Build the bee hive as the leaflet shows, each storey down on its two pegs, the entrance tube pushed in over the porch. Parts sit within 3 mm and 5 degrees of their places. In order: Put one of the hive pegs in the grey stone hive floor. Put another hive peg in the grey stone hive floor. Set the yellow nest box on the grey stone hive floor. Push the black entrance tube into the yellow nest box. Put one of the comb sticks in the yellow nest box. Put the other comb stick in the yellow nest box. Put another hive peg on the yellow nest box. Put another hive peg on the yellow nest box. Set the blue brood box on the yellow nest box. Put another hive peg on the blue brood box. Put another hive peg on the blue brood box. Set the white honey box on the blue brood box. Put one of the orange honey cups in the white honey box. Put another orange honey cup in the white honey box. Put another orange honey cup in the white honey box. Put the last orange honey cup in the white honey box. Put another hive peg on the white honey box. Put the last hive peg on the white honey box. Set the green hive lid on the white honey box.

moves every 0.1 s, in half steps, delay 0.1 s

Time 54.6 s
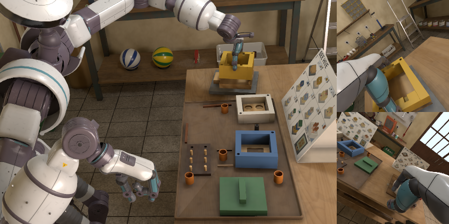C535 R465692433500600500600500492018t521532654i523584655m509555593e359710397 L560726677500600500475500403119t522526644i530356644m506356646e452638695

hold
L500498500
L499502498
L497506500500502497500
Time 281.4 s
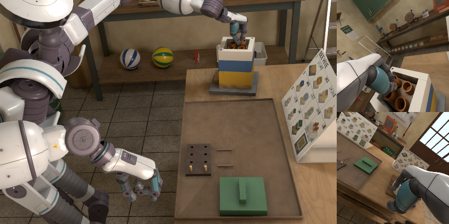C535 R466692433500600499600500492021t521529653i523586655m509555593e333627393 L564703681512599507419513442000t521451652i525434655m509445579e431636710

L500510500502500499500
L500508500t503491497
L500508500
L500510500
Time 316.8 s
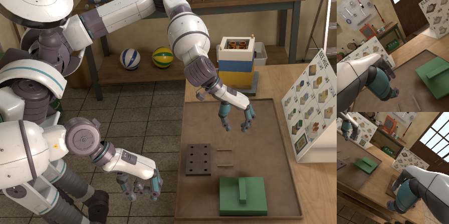C535 R466692433500600499600500492021t521529653i523586655m509555593e333627393 L540717526500600500400500509032t521468653i529416655m506415655e486627633

L501530400e522524405
L500530398500500500500e519532404
L500532398e513530403
L499536404e509532407
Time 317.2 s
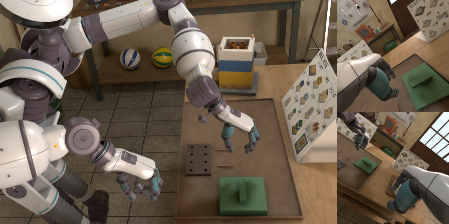C535 R466692433500600499600500492021t521529653i523586655m509555593e333627393 L540724504500600501400499509032t521468653i529416655m506415655e490634612

L500534418e506540426
L499540438e507568452
L501538467e507578482
L501532492e504570502
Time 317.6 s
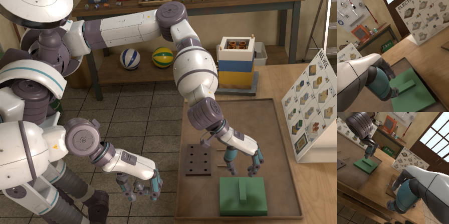C535 R466692432500600499600500492021t521529653i523586655m509555593e333627393 L540732488499600501400499509032t521468653i529416655m506415655e492646600

L501518502e502542509
L501508502e501516504
Le500502503
hold
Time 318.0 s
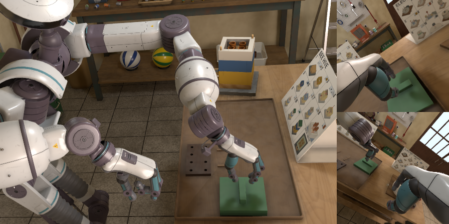C535 R466692433500600499600500492021t521529653i523586655m509555593e333627393 L540736488500600500400500509032t521468653i529416655m506415655e492652601

hold
hold
hold
hold
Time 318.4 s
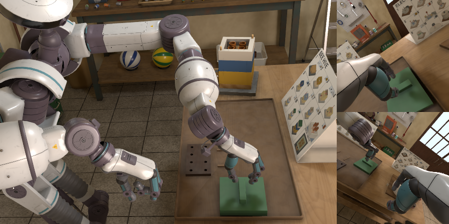C535 R466692433500600499600500492021t521529653i523586655m509555593e333627393 L540736487500600500400500509032t521468653i529416655m506415655e492652601

L496520501500502503500
L494540502
L496550501
L500546500e499540498
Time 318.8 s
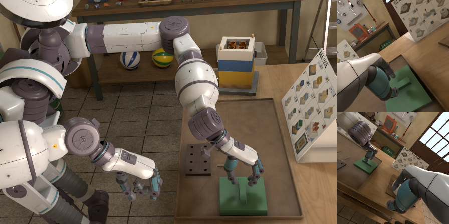C535 R466692433500600499600500492021t521529653i523586655m509555593e333627393 L539741488499600500401499510032t521468653i529416655m506415655e492656601

L500538500e498544504
L500524500e498538504
Le498520504
L498502501
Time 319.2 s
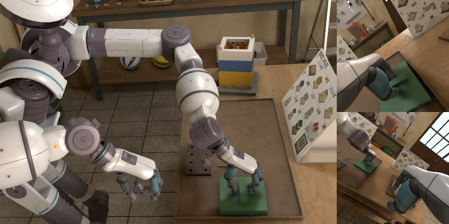C535 R466692433500600499600500492021t521529653i523586655m509555593e333627393 L539748487499600500401499510032t521468653i529416655m506415655e491664601

hold
L500502500t500498500i500503500m500502500
Lt500495500i500506500m500505500
Li500506500m500505500
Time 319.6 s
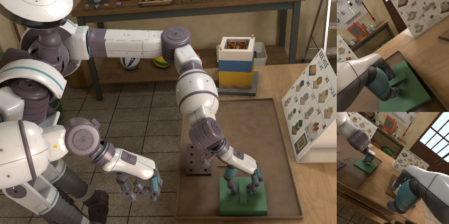C535 R466692433500600499600500492021t521529653i523586655m509555593e333627393 L539748488499600500401499510030t521467653i529417655m506416655e491664601

Lt500496500i500507500m500505500
Lt500496500i500507500m500505500
Lt500496500i500502500m500505500
Lt500501500i500501499m500502500
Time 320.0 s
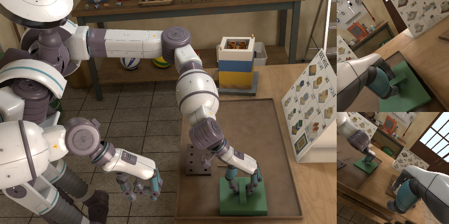C535 R466692433500600499600500492021t521529653i523586655m509555593e333627393 L539748488499600500401499510019t521463653i530423656m506422655e491664601

Lt501491497i500509497m500503498
Lt502482494i500516495m501506497
Lt503474491i500520493m501508496
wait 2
L498482501
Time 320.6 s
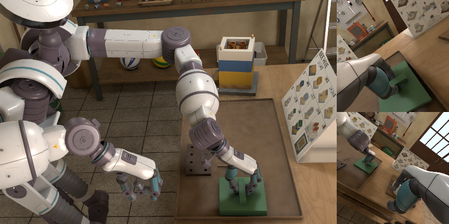C535 R466692433500600499600500492021t521529653i523586655m509555593e333627393 L539748488499600500400499510016t522461653i531425655m506424654e491664601

L499462506
L505446526
L505442551e503460555
L508440576498502501500e501456576
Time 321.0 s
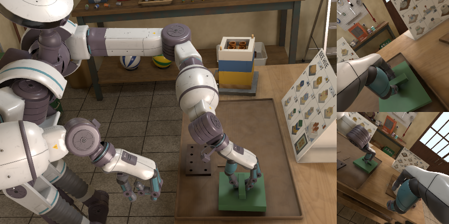C535 R466692432500600500600500492021t521529653i523586655m509555593e333627393 L540741491499600500401499510016t522461653i531425655m506424654e492658608

L511444589e496460590
L514448597501502502500e490464594
L511450596501502502500e485466595
L511450596e481466596
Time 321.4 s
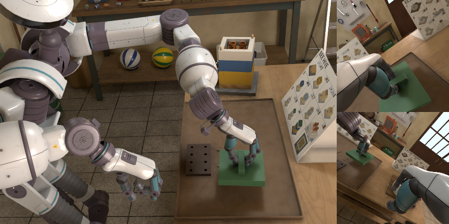C535 R466691433500600500600500492021t521529653i523586655m509555593e333627393 L542729511499600500401499512016t522461653i531425655m506424654e490650628

L509454597501502502500e477470594
L512452598e473470592
L512456601501502502500e469472590
L512458601e465472588
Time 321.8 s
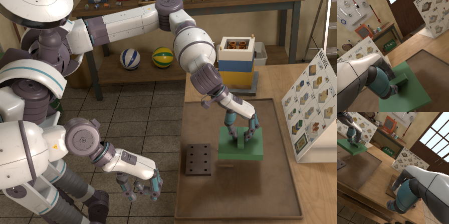C535 R466692433500600500600500492021t521529653i523586655m509555593e333627393 L544719532499600500401499513016t522461653i531425655m506424654e484644648

L513456599500502500500e461476586
L512458598500504500500e457480586
L511460599e455482580
L511460599501502502500e452484577
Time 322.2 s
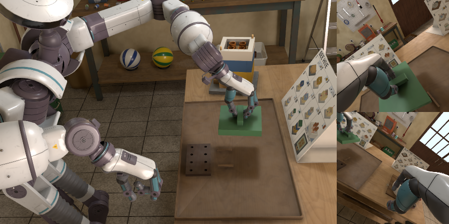C535 R466692433500600500600500492021t521529653i523586655m509555593e333627393 L547711554500600500401500515016t522461653i531425655m506424654e475640667

L512458601501504502500e450484574
L512462601e449486569
L512460601500502500500e447486566
L513460599500504500500e448490561
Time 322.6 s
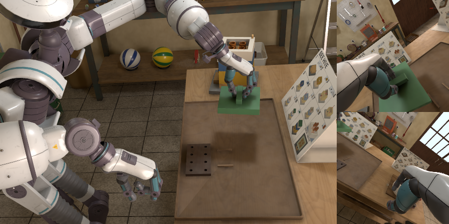C535 R466692433500600500600500492021t521529653i523586655m509555593e333627393 L549702576499600500401499517016t522461653i531425655m506424654e464637683

L511462599e447496559
L512464601500502500500e447496553
L512462601500502500500e446496552
L512466601500504500500e450496544
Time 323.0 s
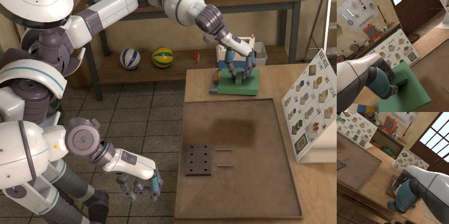C535 R466691433500600500600500492021t521529653i523586655m509555593e333627393 L552694598500600500402500520016t522461653i531425655m506424654e452636695

L510470602e451498541
L513462602500502500500e453498537
L511470603501502502500t504475491e458506534
L513468602e456504532
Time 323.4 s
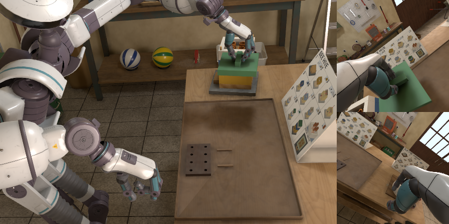C535 R466692433500600500600500492021t521529653i523586655m509555593e333627393 L555688620499600500402499522016t522461653i531425655m506424654e441637703

L512470601500502500500e458500528
L510474602e463502524
L510478605e468504521
L512480605501502502500e473508517
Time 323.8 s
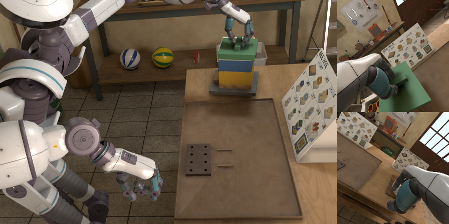C535 R466692433500600500600500492021t521529653i523586655m509555593e333627393 L557682643499600500403499523016t522461653i531425655m506424654e433638709

L514478604e478506514
L511488603e479508513
L510498602500500500500e481508511
L508508586e484506509
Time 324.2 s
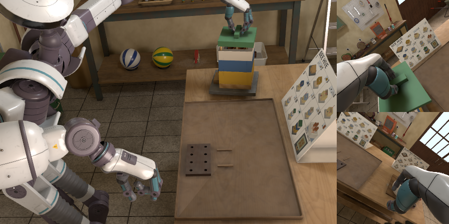C535 R466691433500600499600500492021t521529653i523586655m509555593e333627393 L560679666499600500403499524016t522461653i531425655m506424654e429639712

L506524565e490514507
L502530533502502499500e492514506
L502528509e497506502
L500514497e498504501
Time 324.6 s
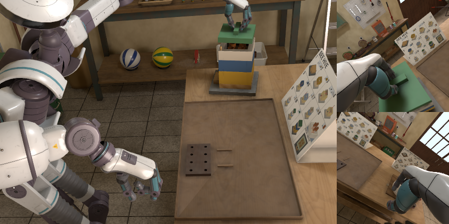C535 R466691433500600499600500492021t521529653i523586655m509555593e333627393 L561684678499600500403499525016t522461653i531425655m506424654e427642713

L499504498e498504501
hold
hold
hold
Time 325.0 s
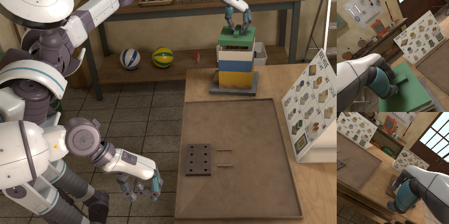C535 R466691433500600499600500492021t521529653i523586655m509555593e333627393 L561686677500600500403499525016t522461653i531425655m506424654e427642713

hold
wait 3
L499496498
hold
hold
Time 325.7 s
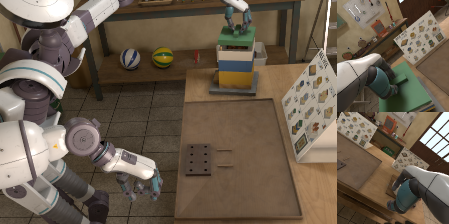C535 R466692433500600499600500492021t521529653i523586655m509555593e333627393 L561686677499600500403499525016t522461653i531425655m506424654e427642713

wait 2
L498502501497498500500
L498506501
L497506502499498498500t505475491
L497504500499496498500
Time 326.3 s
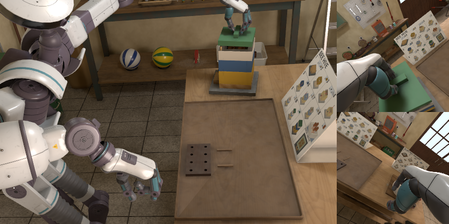C535 R466692433500600499600500492021t521529653i523586655m509555593e333627393 L561687677500600499403500524016t522461653i531425655m506424654e426643713

L497506500
L498508501499500498500
L500508500
L500510500
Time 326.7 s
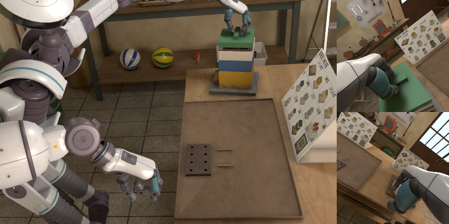C535 R466692433500600499600500492021t521529653i523586655m509555593e333627393 L561689678501600498403501523016t523461653i531425655m506424654e425644714

L499510498
L497510500
L499506498
L499506498
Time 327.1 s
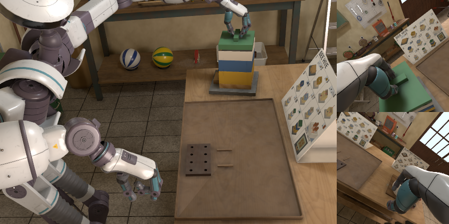C535 R466692433500600499600500492021t521529653i523586655m509555593e333627393 L561692678501600498403501523016t523461653i531425655m506424654e425645714

L499508498
hold
L500500500
hold
